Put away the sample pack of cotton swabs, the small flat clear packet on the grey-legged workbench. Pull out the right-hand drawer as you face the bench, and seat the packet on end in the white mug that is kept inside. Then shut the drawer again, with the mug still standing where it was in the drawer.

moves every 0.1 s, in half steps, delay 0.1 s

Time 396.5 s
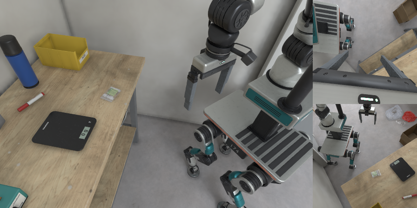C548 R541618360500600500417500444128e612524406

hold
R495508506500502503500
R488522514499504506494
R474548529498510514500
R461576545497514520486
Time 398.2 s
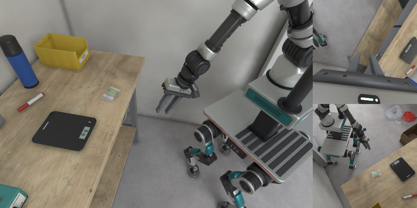C548 R508674393457590494412457481036e591537407

R394598562483522545500
R389592561479520550500e405624505
R391586557478518555500e409638514
R397576553478514558500e415650522
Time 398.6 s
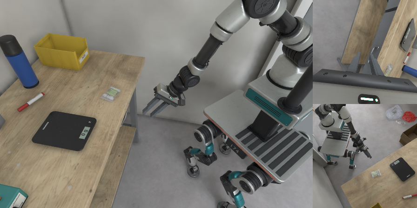C548 R489692405433574492426433499036e572559407

R416562541482512553500
R436544531485508543500
R460526519491506529500
hold
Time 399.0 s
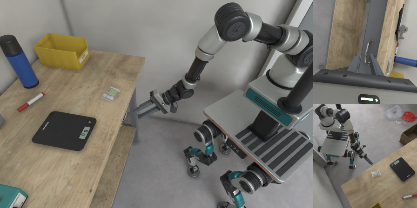C548 R478700411417555490444418509036e564575410

hold
R498502501500500503500
hold
hold
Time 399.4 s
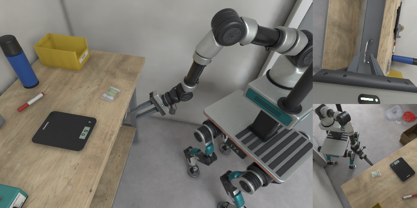C548 R476701411415551490448415510036e562581411

hold
R492504499
R482508499
R463518497
R450526496500498500500
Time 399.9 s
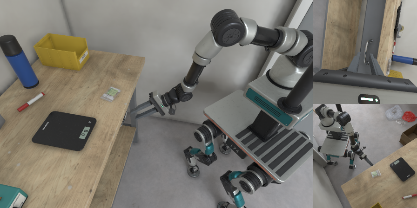C548 R475702411415551490448415510036e562582412

R445530496
R445530496e490548503
R449526495e493542500
R456526495e493542498
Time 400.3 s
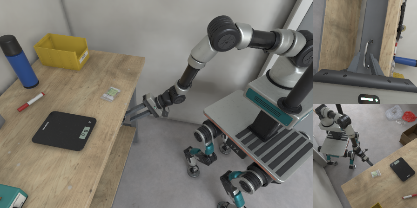C548 R467706411415551490448415510036e560588413

R465520496e496532498
R476514498
hold
R494502499
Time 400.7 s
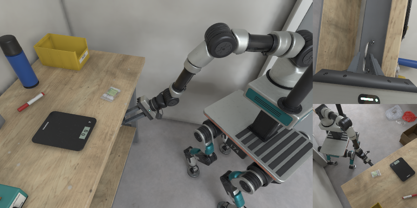C548 R460710410415551489448415509036e559595413

hold
R500500500500500500464
hold
hold
